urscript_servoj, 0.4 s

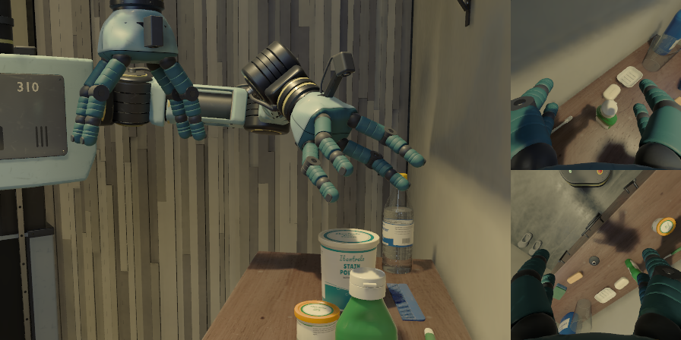R joints 117 -14 -99 39 -61 100 144, 498 87 339, 0 0 -100, 0 100 0, 112, tips 19 -66 131, 19 66 131, -19 66 131, -19 -66 131. L joints 78 60 -69 101 -135 60 -40, 662 300 289, 83 4 -55, 5 -100 0, 106, tips 19 62 131, 19 -61 131, -19 -61 132, -19 61 131. Torso joints 691. Camera 1068 -141 372, -82 56 -13, 56 83 0
servoj([2.0430, -0.2521, -1.7302, 0.6869, -1.0663, 1.7520, 2.5193]) # right
rq_move(0) # right
set_thumb([0.019, -0.066, 0.131]) # right
set_index([0.019, 0.066, 0.131]) # right
set_middle([-0.019, 0.066, 0.131]) # right
set_ring([-0.019, -0.066, 0.131]) # right
servoj([1.3543, 1.0454, -1.2024, 1.7712, -2.3489, 1.0550, -0.7020]) # left
rq_move(12) # left
set_thumb([0.019, 0.062, 0.131]) # left
set_index([0.019, -0.061, 0.131]) # left
set_middle([-0.019, -0.061, 0.132]) # left
set_ring([-0.019, 0.061, 0.131]) # left
set_torso([0.691])

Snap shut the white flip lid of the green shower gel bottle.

servoj([1.3709, 1.0578, -1.1892, 1.7966, -2.3252, 1.0849, -0.7090]) # left
rq_move(11) # left
set_index([0.019, -0.062, 0.131]) # left
set_middle([-0.019, -0.062, 0.131]) # left
set_ring([-0.019, 0.062, 0.131]) # left
